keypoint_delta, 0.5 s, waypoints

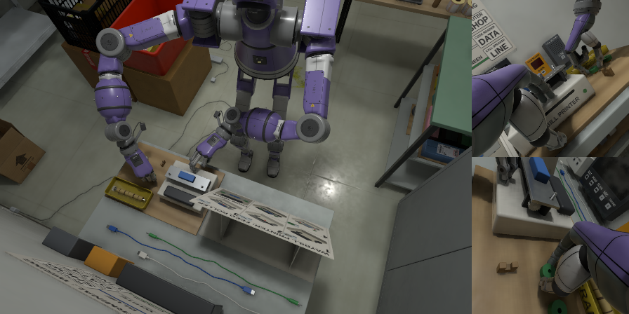R -392 1060 467, 0 100 0, 53 0 -85, 10, tips 15 29 124, 15 65 125, 6 44 70, -10 40 61. L -199 1035 497, -36 85 -38, 59 52 62, 60, tips 15 -10 124, 24 -84 125, 6 -85 125, -10 -40 66. Base. Camera 1086, -5 89 45, 100 6 0

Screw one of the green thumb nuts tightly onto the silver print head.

R500477499501500489497501512t501510497i502489497m500500496r500502496 L499505498495495496512513513t500500500i499500501m500510500r500500500 B500500500
